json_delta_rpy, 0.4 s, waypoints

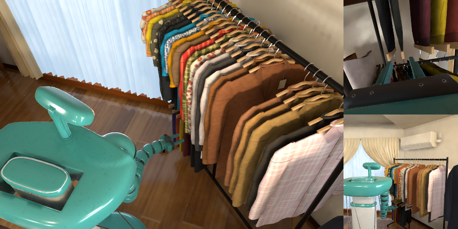R 684 -260 604, 75 -64 -16, 64 76 -7, 45. Camera -470 -661 2213, 62 24 -75, 32 -95 -4

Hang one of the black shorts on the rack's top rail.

{"arm": {"position": {"x": -20.4, "y": -42.9, "z": -5.3}, "rotation": {"roll": -2.8, "pitch": -9.1, "yaw": -1.1}}}
